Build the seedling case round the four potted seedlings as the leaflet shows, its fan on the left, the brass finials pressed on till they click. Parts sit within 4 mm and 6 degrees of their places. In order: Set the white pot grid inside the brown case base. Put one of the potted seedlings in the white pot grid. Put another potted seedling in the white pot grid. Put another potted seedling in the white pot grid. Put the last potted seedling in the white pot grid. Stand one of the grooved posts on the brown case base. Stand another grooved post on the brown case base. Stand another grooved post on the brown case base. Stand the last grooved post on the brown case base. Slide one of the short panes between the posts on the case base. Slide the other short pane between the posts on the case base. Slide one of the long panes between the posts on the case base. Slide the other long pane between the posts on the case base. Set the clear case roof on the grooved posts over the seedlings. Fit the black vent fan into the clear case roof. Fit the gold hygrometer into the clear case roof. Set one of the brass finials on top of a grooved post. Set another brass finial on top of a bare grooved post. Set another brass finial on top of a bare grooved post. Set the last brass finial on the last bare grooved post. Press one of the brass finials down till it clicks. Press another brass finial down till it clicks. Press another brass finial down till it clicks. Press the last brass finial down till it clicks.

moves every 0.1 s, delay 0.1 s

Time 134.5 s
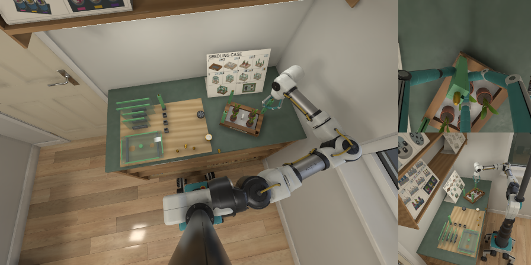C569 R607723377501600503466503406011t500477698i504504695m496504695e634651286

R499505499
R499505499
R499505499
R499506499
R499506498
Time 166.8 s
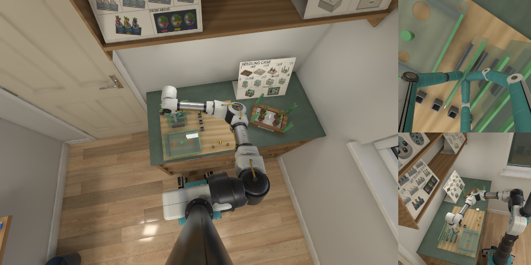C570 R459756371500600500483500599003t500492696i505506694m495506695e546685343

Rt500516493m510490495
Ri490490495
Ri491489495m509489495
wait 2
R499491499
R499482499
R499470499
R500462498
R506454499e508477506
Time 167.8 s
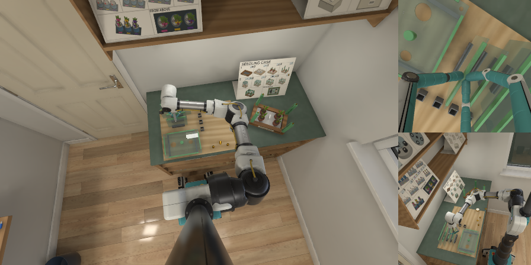C570 R459750371500600500483500599003t500492695i505506694m495506695e546682344

R513452501500499500500
R521460503500498500500
R527473503500497500500
R537482505499495500500
R547484507499492500500
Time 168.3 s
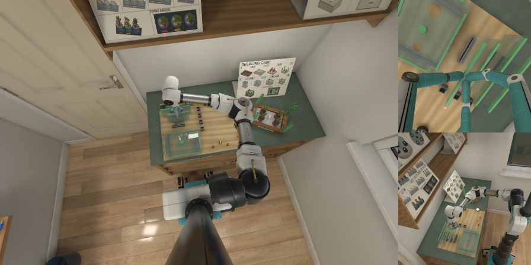C569 R465736372500600500481500598003t500492695i505506694m495506695e552676345

R558484509499489500500
R565482510499487500500
R569482511499485500500e559487488
R570482511499485501500
R571482511500485501500
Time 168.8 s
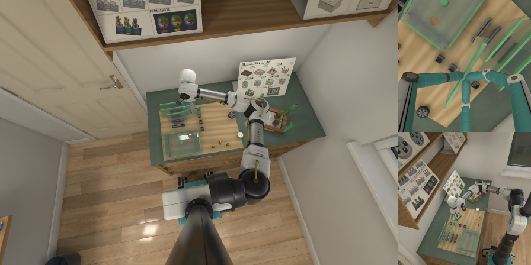C570 R487730376499600499467501594003t500492695i505506694m495506695e571673343

R571482510500485500500
R570481510500484500500
R570481511499484500500
R570481511499484500500
R570481511499485501500
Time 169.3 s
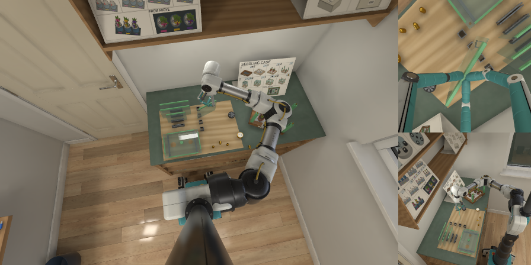C570 R515723381498600498447500585003t500492695i505506694m495506695e593668335

R571481511500485500500e540487473
R571481511500485500500e537486473
R571481511500484500500e534487473
R570482511499484501500e529488476
R570481511500484501500e526488477
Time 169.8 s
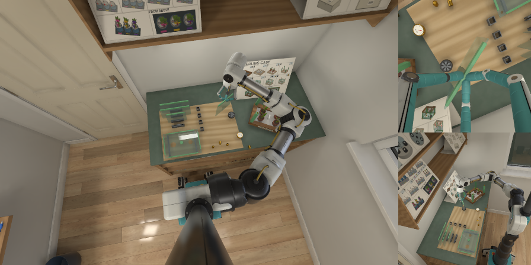C570 R543717387497600497431500572003t500492695i505505694m495506695e608663324

R570481511500485501500
R570481510500485500500
R571481510500484500500
R571481511500484500500
R570481511500485501500
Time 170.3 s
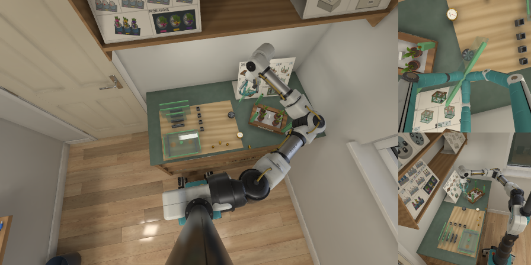C569 R572710392496600496417499555003t500492695i505506694m495506695e617659316

R567482510500486501500
R563483509500488500500
R553486507501491500500
R541491505501494500500
R532503504501496500500
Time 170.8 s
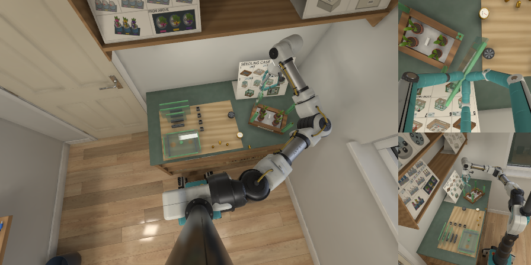C570 R598703396495600495408498539003t500492695i505505694m495506695e619656313

R525515503500497499500
R517526502e502504496
R509529500500499499500e503505495
R503522499e502506496
hold
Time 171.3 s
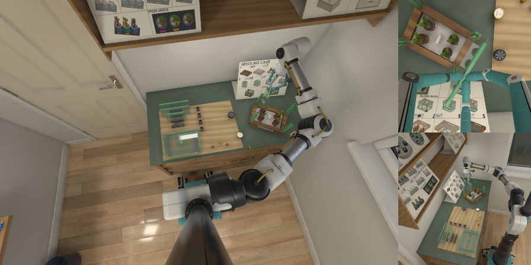C570 R608709398496600495406498535003t500492695i505506694m495506695e620657312

hold
R498500498
hold
hold
hold
hold
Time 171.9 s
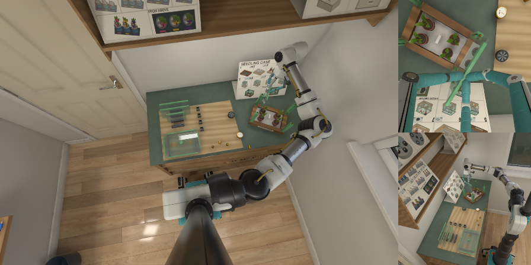C570 R608713398496600495406498535003t500492695i505505694m495506695e621658311

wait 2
R496496499
R494495500
R493495500
R494496500
R496498499
R497500498
